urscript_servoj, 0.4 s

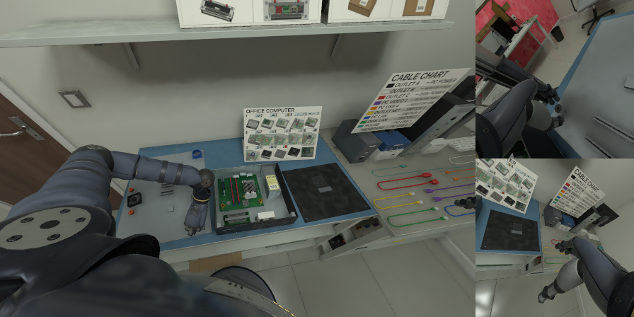R joints 83 101 -73 129 -101 64 -149, 410 -410 374, 0 0 -100, 100 0 0, 96, tips 15 -12 123, 21 106 124, 4 106 125, -13 107 122, -28 104 102. L joints 53 56 -96 109 88 -84 -126, 266 268 52, 0 1 -100, 100 1 0, 30, tips 15 -24 125, 24 -69 125, 6 -69 125, -10 -40 67, -21 -39 60. Torso joints 819. Base. Camera 122 28 727, 60 24 -76, 37 -93 0
servoj([1.4404, 1.7693, -1.2748, 2.2500, -1.7660, 1.1200, -2.5934]) # right
rq_move(0) # right
set_thumb([0.015, -0.012, 0.123]) # right
set_index([0.021, 0.106, 0.124]) # right
set_middle([0.004, 0.106, 0.125]) # right
set_ring([-0.013, 0.107, 0.122]) # right
set_little([-0.028, 0.104, 0.102]) # right
servoj([0.9224, 0.9757, -1.6825, 1.8961, 1.5318, -1.4597, -2.2035]) # left
rq_move(176) # left
set_thumb([0.015, -0.024, 0.125]) # left
set_index([0.024, -0.069, 0.125]) # left
set_middle([0.006, -0.069, 0.125]) # left
set_ring([-0.010, -0.040, 0.067]) # left
set_little([-0.021, -0.039, 0.060]) # left
set_torso([0.819])
set_base([0.000, 0.000, 0.0000])

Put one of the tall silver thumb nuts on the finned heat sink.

servoj([1.4400, 1.7698, -1.2754, 2.2503, -1.7664, 1.1190, -2.5934]) # right
servoj([0.9274, 0.9629, -1.7111, 1.8744, 1.5287, -1.4344, -2.2124]) # left
rq_move(175) # left
set_base([0.000, 0.000, -0.0004])
